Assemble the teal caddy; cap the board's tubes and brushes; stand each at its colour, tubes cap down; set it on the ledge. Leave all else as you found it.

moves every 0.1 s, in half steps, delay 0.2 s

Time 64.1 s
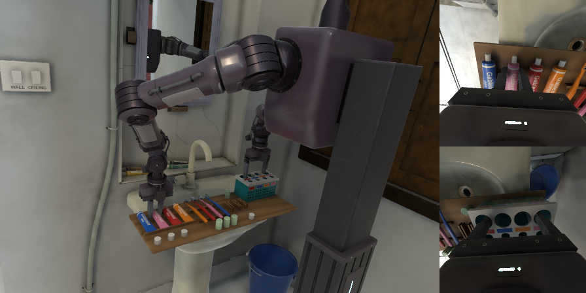C519 R551632557500600500583500556099e610517560 L454652486500600500583500556024e450536427

R481452471493500510460e517476503 L512454499503494498500
R466442450487500519460e526478501 L523446498504482492500
R449444428483500527500e529490499 L542448499507464482500
R440450415481500531500e528500497 L556454501507444472500
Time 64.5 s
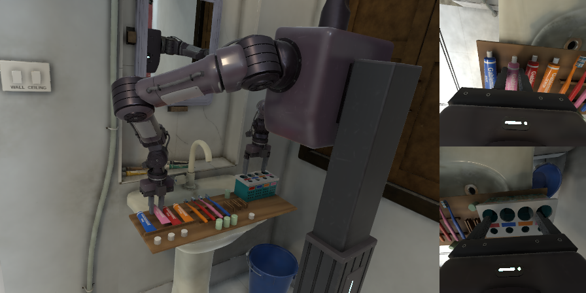C519 R547624553495600496582507556099e615513560 L455645486501600502580498559024e448533423

R432454408479500533460 L565460504507428462500
R430460405476500532460 L571464505505422456500
R430462405478500534466 L572466504502420452500
R430464405478500534500 L574466505496422448500
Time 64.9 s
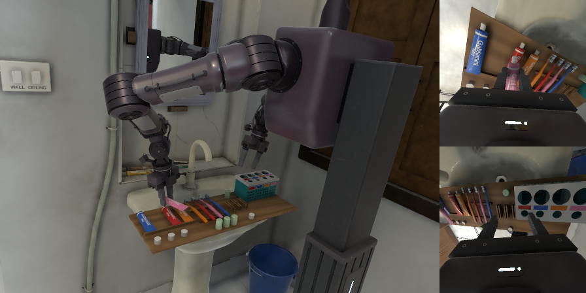C519 R534613534472594481578534553059e619515560 L468635487521597513543479588024e448531412

R430468405479500533500e488530497 L575466504491424444500
R430474408481500531500e476532498 L572468504487430445500e506502468
R433482413483500527500 L567470503484438445500e507502475
R445490429487500519500 L555476504486450453500
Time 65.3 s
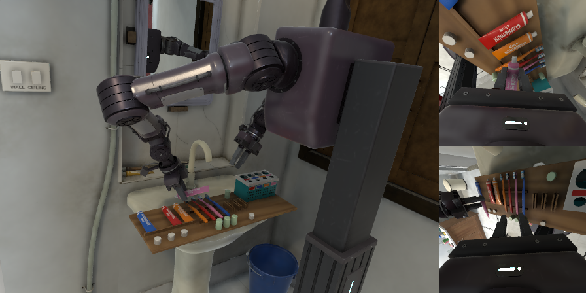C519 R518606513451580466566560545026e617521559 L484628489545584530478478595024e450532402

R463498453493500510500 L538484502489468468500
R479500475 L520492500494484482500
R494500492 L509496498497494492500
L503498500
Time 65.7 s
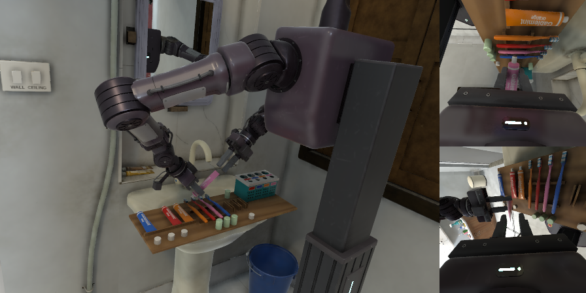C519 R508604499442571460559570540026e611527558 L494623490558571539445499584024e451532399

hold
hold
hold
hold
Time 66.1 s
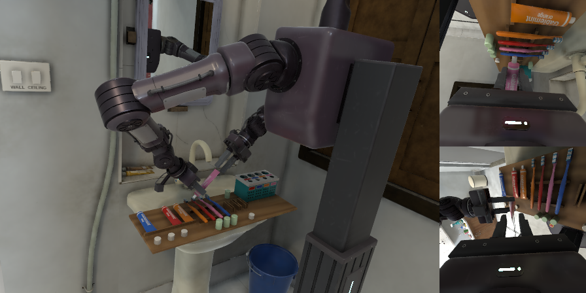C519 R507604499442571460559571540026e611527558 L494623490559570540444500583024e451533399

hold
R503498500
hold
R503498500
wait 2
R499502496501500502500
R495506494502502503500
R486516488504502502500
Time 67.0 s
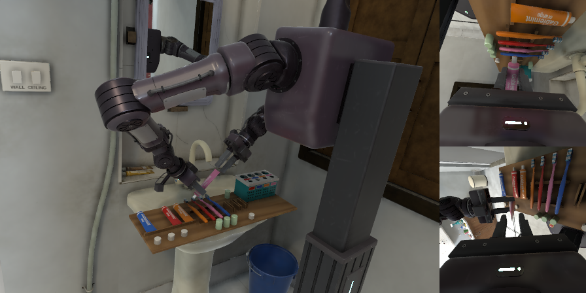C519 R507605499442571460558571540026e611527558 L494623490559570540444500583024e451533399

R480524483
R477526482501500502500
R479524485
R487518489
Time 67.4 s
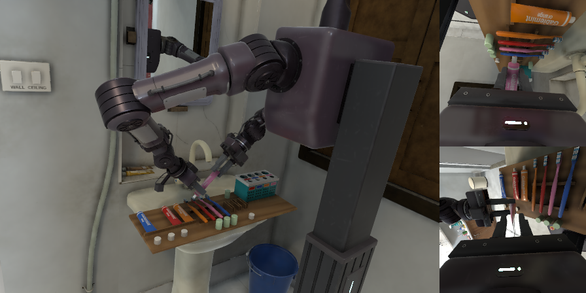C519 R503609496440571462558571541026e605531556 L494623490559570540444500583024e451533399

R495508494
R500502497
hold
hold
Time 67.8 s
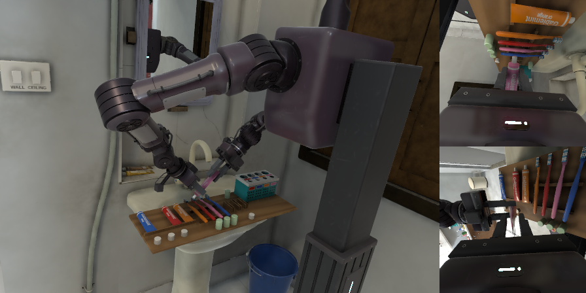C519 R500612494440571462558571541026e603534555 L494623490559570540444500583024e451533399

R503498500500500500482
hold
hold
hold
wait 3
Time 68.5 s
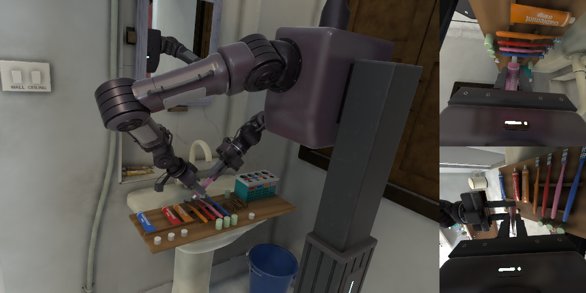C519 R500612494440571462558571541009e603533555 L494623490559570540444500583024e451533399

R502500499500500500497
R502500499500500500506
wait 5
L503498500501500502511
hold
L504498499500500500500
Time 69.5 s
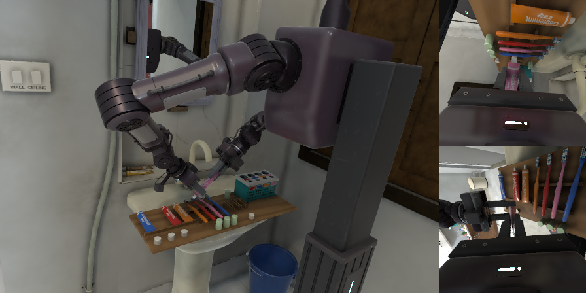C519 R500612494440571462558571541009e603533555 L494623490559571540444500583025e451533399

hold
hold
L502498499
L498494497
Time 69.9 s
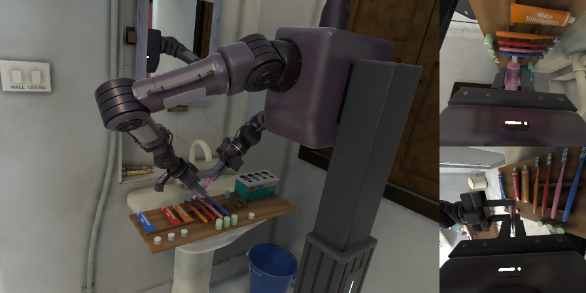C519 R500612494441571462558570541009e602534555 L494623490559571540444500583036e451533399

L492488493
R504496499 L484482485497498502500
R507494500 L474476472489494505500
R514488505503496508500 L469486458477482512500
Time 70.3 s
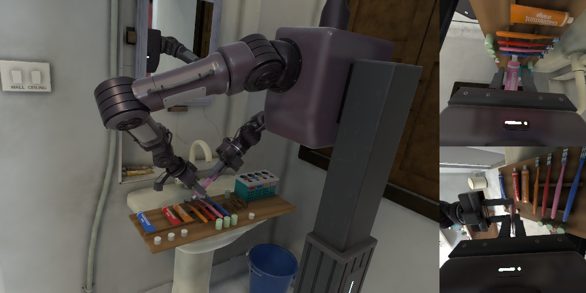C519 R500612494441571462558571541008e603533555 L493622489558571540444500583036e451530397

R523480511510486517500 L474510447462470523500
R533472515519472533500 L481536440451460531500
R540468518530456550500 L485554439447452536500
R543470518538450562500 L490562443451450538500
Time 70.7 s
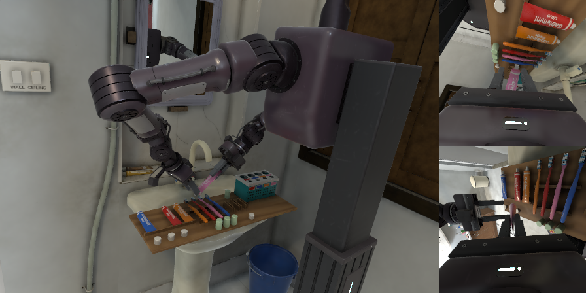C519 R503609496437567461548573549008e610531556 L486622479543585531430510571036e451526393

R543472518543450568500e560482498 L492566449458452541500
R545476517548454572500e552488494 L495560459467460536500
R546478518550460575500e547496490 L497546472479472525500
R549482516551466576500e541504488 L499528486488486514500
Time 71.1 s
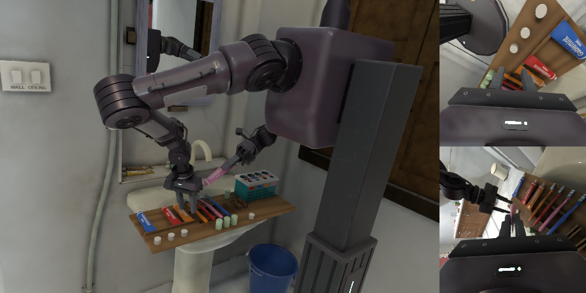C519 R513603500425546452490563577008e624527556 L484635467509599508407506537036e452535400

R551482515555472579500e541514482 L501512492495494506500
R549484516554478577500e536520481
R549486516552484574500e519520486
R541490512543490562500
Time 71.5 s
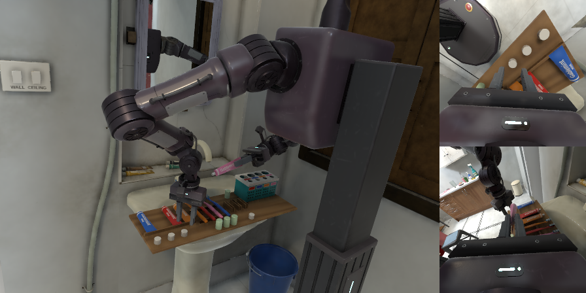C519 R523599505418520446447511584008e634529553 L483641464499600500404499527036e453539403

R528494507530496545500
R514496502518498524500
L502500499
R502498499501500502500
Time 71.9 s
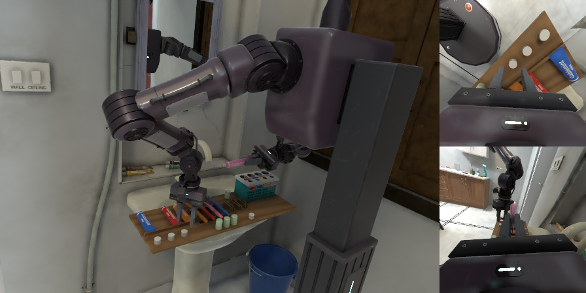C519 R531597507417500444447465577008e635532551 L483641464499600500404499527036e453539403

hold
hold
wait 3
R498498497
hold
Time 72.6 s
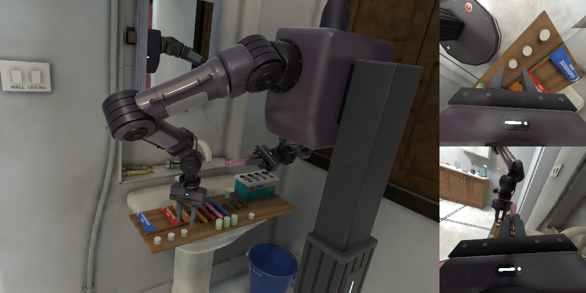C519 R531597508417500444448463577008e635532551 L484641464499600500404499527036e453539403

hold
hold
L499510498
L499524498499500498500
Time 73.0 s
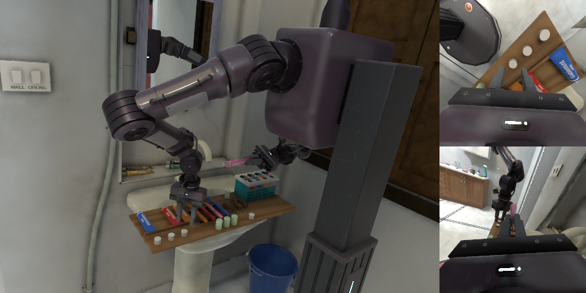C519 R530597507417500444448463577008e635532551 L483641464499600500404499527036e453539403

L499540498e504512512
L500548497e505514514
L500538497
L502520499
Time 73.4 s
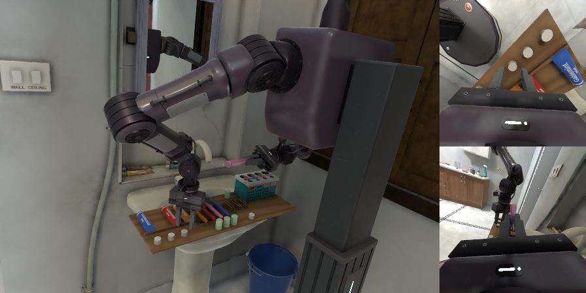C519 R531597507417500444448463577008e635532551 L483648464500600500404500527036e454542405

L502508499
hold
hold
L500498500502500499464
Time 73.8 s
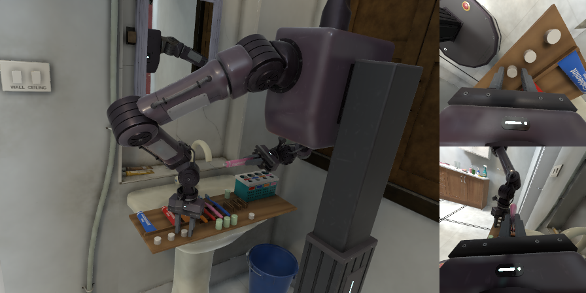C519 R531597507417500444448463577008e635532551 L483652464500600500404500527036e454543406

hold
hold
hold
hold
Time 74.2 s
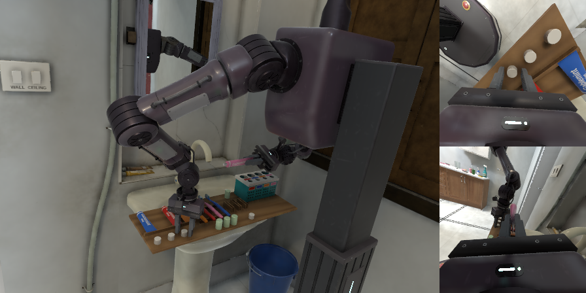C519 R531597507417500444448463577008e635532551 L483652464501600500404501527036e454543406

hold
hold
hold
L502488499
L502474499
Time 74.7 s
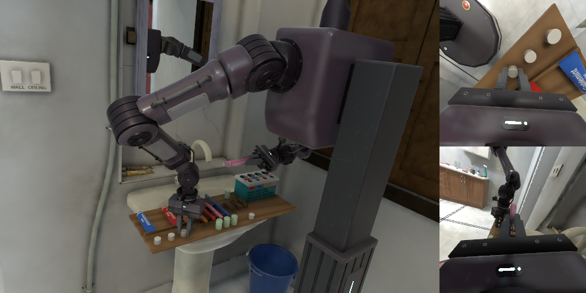C519 R531597507417500444448463577008e635532551 L483652464501600500404501527021e454543406

L502456499
L504444502502496496500
L507438510507482482500
L513440515512468469500
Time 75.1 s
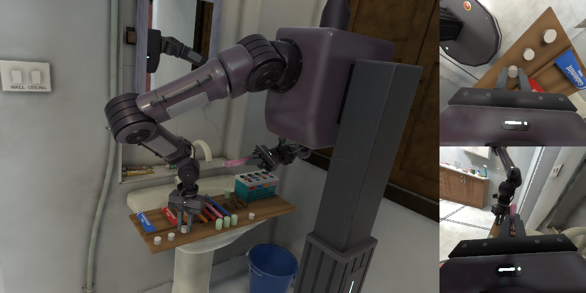C519 R531597507417500444448463577008e635532551 L483645464501600501404501526021e453539403

L517442520514454455500
L521442525516444444500
L524440529511440435500
L525438531506442431500
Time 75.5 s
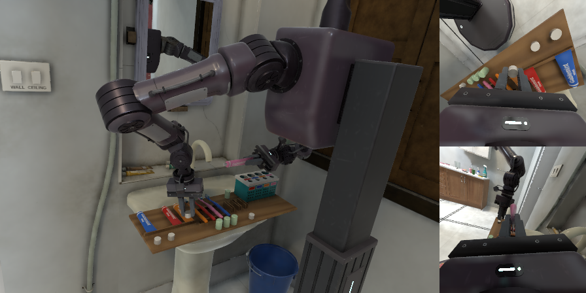C519 R531597507417500444448463577008e635532551 L486632468525596514403525500021e452529393

L525438534501448427500
L525438534496452424500
L525438534491458420500
L526438533487464418500
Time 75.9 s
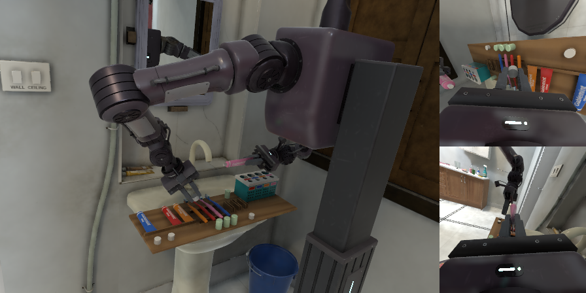C519 R531597507417500444448463577008e635532551 L491618476560571535437570466021e453526388

L529440533483470416500
L532442534481478417500e508544521
L533448535482486424500
L534456532483492436500
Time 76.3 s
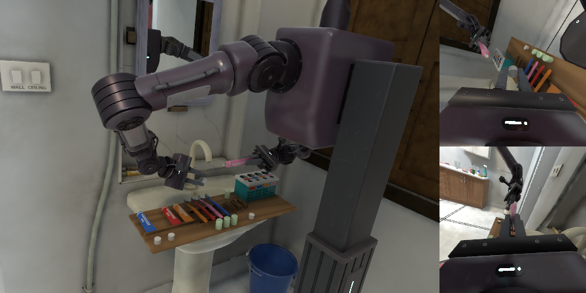C519 R530597507417500444448463577008e635532551 L496605483582530549500585448021e454533391

L528472521489494458500
L519484513495498479500
L511494505498500491500
hold
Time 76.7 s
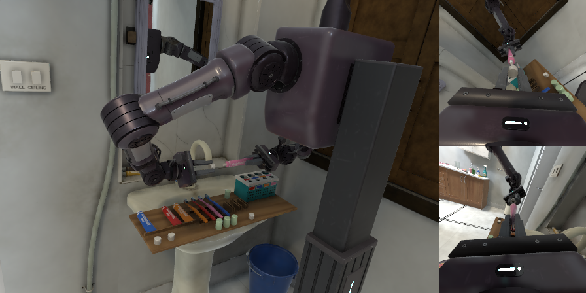C519 R530597507417500444448463577008e635532551 L502597490585501552536573441021e457541393

hold
L502498499
hold
hold
hold
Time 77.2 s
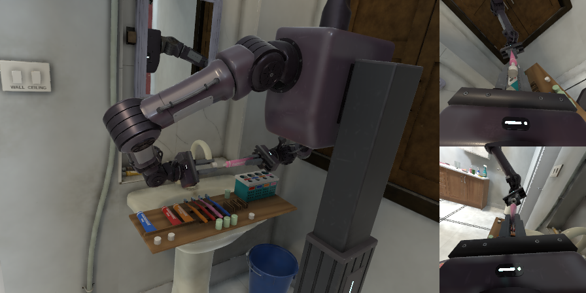C519 R531597507417500444448463577008e635532551 L503597490585499552537571441021e458542394

L506500501
L509502506498498501500
L518504511
L527504517
L530500517
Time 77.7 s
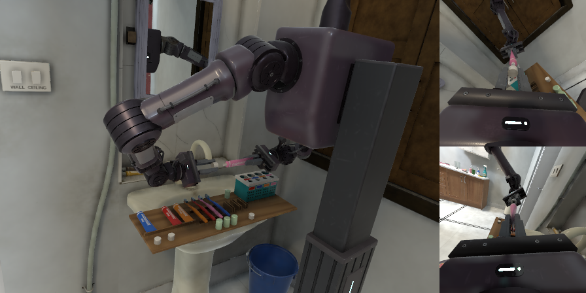C519 R530597507417500444448463577008e635532551 L505598492585499553538571441021e458543394

L528498514
L523500511
L519500509501500502500
L514498505
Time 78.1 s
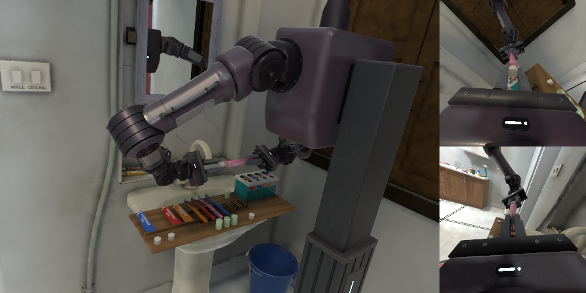C519 R531597507417500444448463577008e635532551 L510598495585499553538571441021e459546396

L510498503
hold
hold
hold
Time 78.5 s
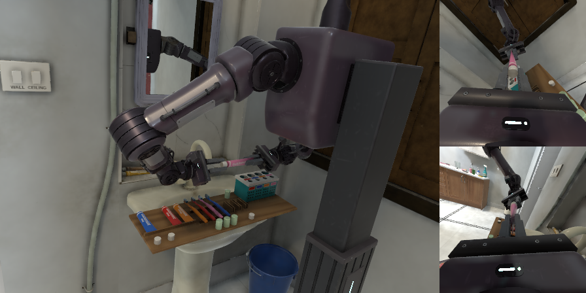C519 R531597508417500444448463577008e635532551 L512598497585500553537572441021e460546396

R498496497485500493500 L504498499514500509500
R498496497469500481500 L504498499531500519500
R498498497451500471500 L506498501549500529500
R498498497436500463500 L506498501563500538500
R498498497424500454500 L506498501576500549500
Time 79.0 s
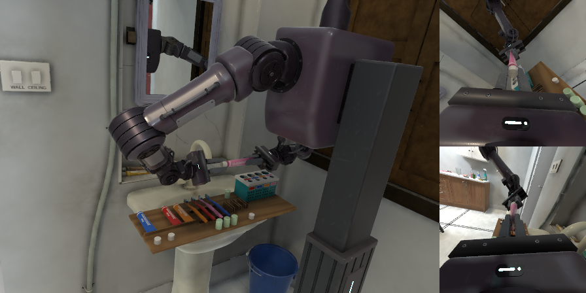C519 R531597508417499444445481581008e637533550 L512598497584499554530583454021e459546396

R496498495415500448500 L504496499584500553500e484482512
R498498494411500446500 L504496499587500555500
R499498496411500446500 L506496501589500556500
R499498496411500446500 L506498501589500556500
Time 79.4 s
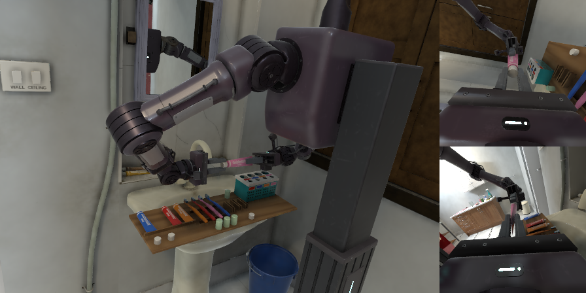C519 R531597508417497445450547573008e640536547 L512597497585499553495600508021e456542397

R498498497411502446500e508508491 L504498499589500554500
R496498495411502446500 L504498499589500554500
R496498495411500446500 L504498499589498556500
R498498494409500448500 L506498498589498556500
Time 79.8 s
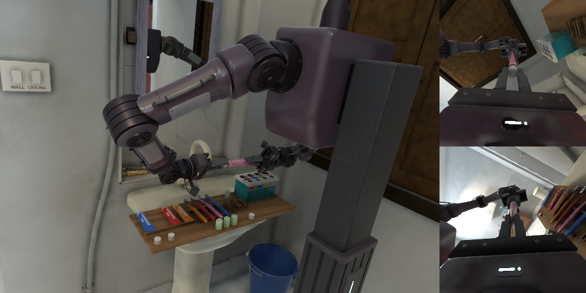C519 R531597508415497448482596523008e643538545 L512597497585499553460564566021e455540399

R500498493411500446500 L506498498589500554500
R500496493411500446500 L506498498589500554500e491488514
R499498496409500448500 L504500499590498555500
R498498494409500448500 L504500499587498555500
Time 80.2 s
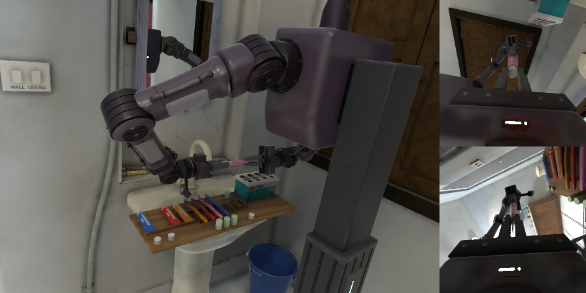C519 R531597508414499450523588459008e646539542 L512597496585499553447491585021e453537401

R498498494411500446500 L506500498587498555500
R498496494411500446500e505502496 L504500499590498555500
R498496494409500448500 L506502501590500555500
R499496496409500448500 L506502501589500554500
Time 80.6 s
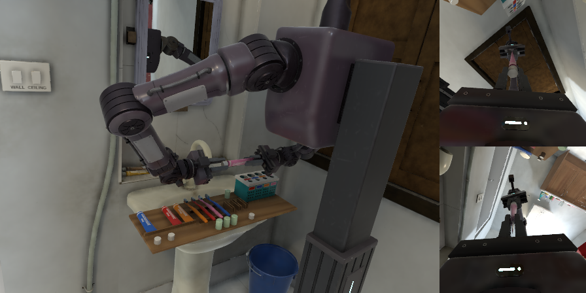C519 R531598508414502450548530418008e649540540 L513597496585500553466423554021e451535402

R498496494411500446500 L504502499589500554500e491490519
R498496494412500448500 L504502499586500553500
R498496494414500451500 L506500501584500553500
R499496496424500457500e498506497 L506500501574500547500
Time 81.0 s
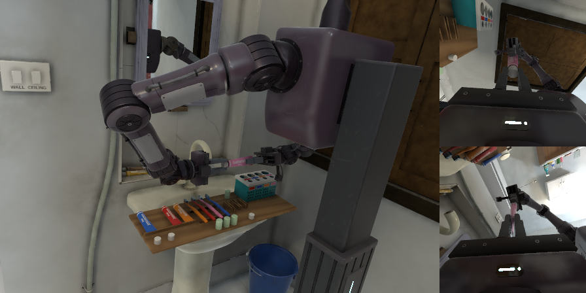C519 R531597508414504448544453423008e650540539 L513597496585499553504400492021e450533405

R498496494434500461500 L504500499565500541500
R498498494446500467500 L504502499554500533500
R499498496457500475500 L504502499543502525500
R499496496468500484500 L506500501531502519500
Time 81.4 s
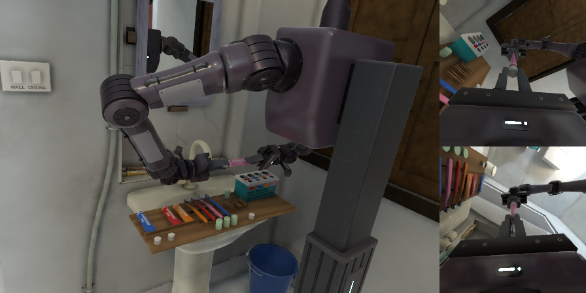C519 R531597508416504447521411460008e650541538 L513598496584500554535424445021e449532407

R498496497480500490500 L503498500519500513500
R496498495488500494500 L504498499510500507500
hold
R498498494496500498500
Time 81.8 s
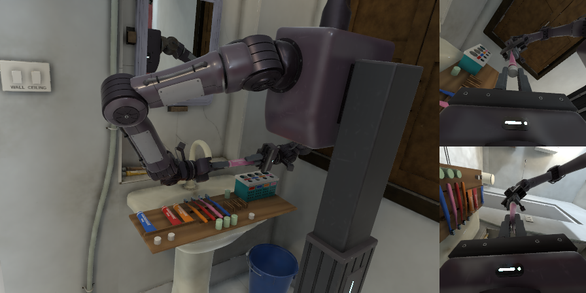C519 R531597508416504446510403477009e650542537 L513598496584500554543440432021e449532408

hold
L503498500504500502513
hold
hold
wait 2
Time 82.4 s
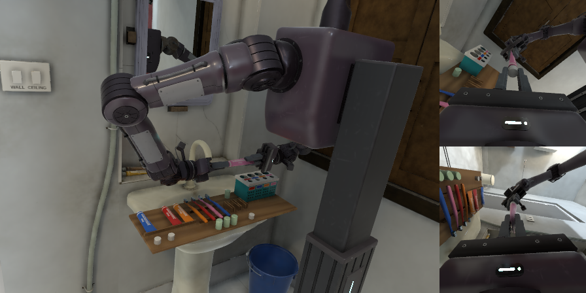C519 R531597508416504446510403478009e650542537 L513598496584500554543441432021e449532408

hold
L500500497
L492500493
L483500487
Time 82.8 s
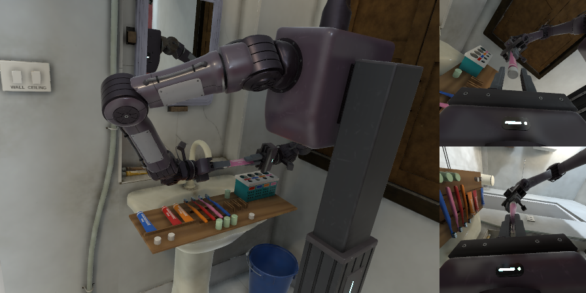C519 R531597507416504446509403480008e650542537 L513598496584500554543442431034e449532408

R503498500504500499500 L478500484
R505498504513500501500 L478500484
R513498515535496504500 L480504490494500505500
R522498526559492506500 L482510496482500509503
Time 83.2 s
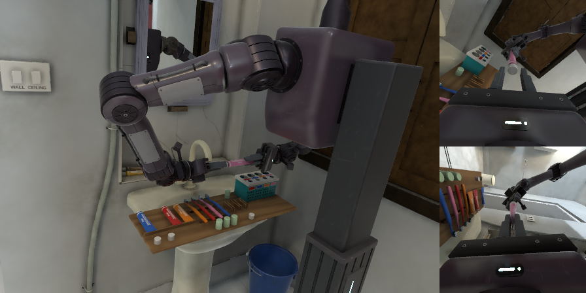C519 R531597508416506446509403475008e651541537 L509598493584500554544442431034e449531406

R527498537579486506500 L473524500461496518500
R532498546592478507500 L458540504444492529500
R532498551595470507500 L449550508434488536500
R532500551594464506500 L446558510430484539500
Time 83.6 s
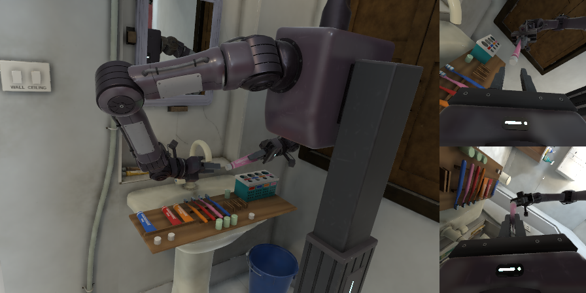C519 R536597516421532448519432429008e655530541 L502604494581525553554432450034e447523404

R532500551591456505500 L446562510429478542500e488472541
R532500554588448502500 L447562512430472544500e489480560
R532500554583442498500 L445560513436466547500e493492572
R532500554579438496500 L447560512441464548500e498498588
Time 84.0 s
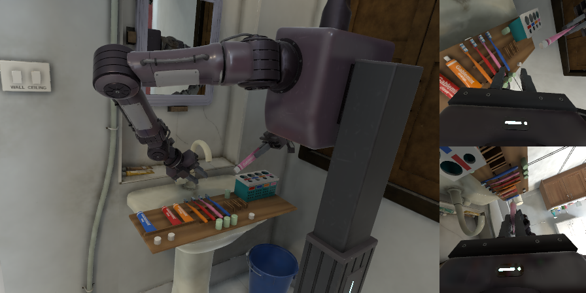C519 R543597528434562457549492413008e656521542 L490617496559572538578437499037e444517411

R532502554574432493500 L448560511446460552500e506504610
R533502555569428489500 L452560508452458553500
R533500555562422487500e456490532 L459558508462464546500
R535500554557418483500 L469554505472472536500
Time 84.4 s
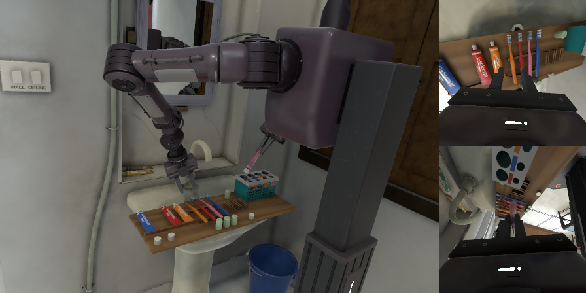C519 R550598541456585472585529456008e651519547 L478631498519597513587478543037e445518433

R534502552552416479500 L484538502484484522500
R534502552545416474500 L494522499493494510500
R531504552535424474500e441484531
R527506550526438478500e453472524 L499502496
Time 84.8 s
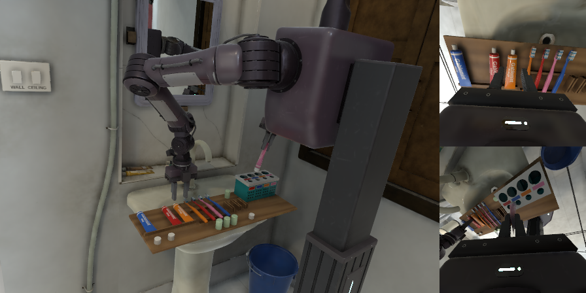C519 R557598554483598490594520526008e641517553 L473639500500600499582500557037e450522447

R524512547515462487500e475476513
R521518539507484492500e488486507
R516518525
R509512513
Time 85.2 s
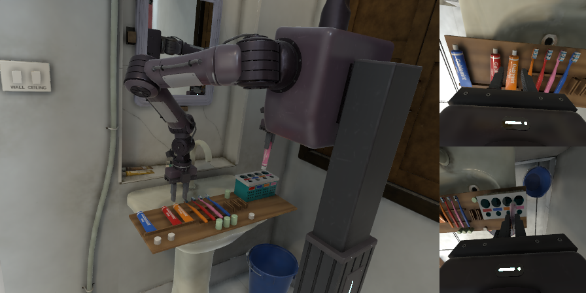C519 R562601564496600499583504556008e635512556 L473640499500600499582501557037e450523447

R502506503
hold
hold
R500498497
